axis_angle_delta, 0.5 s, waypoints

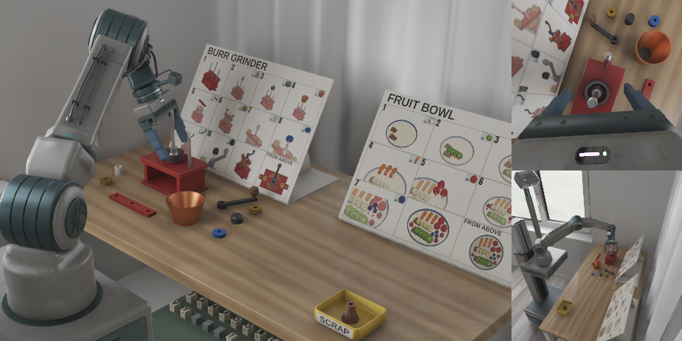R 598 323 107, 18 -40 -90, -92 -40 0, 101. Camera -546 -1069 858, 65 64 -41, 70 -71 1

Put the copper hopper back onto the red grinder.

position: -0.1 -0.1 4.4; rotation: -0.17 0.33 -0.93 0.7
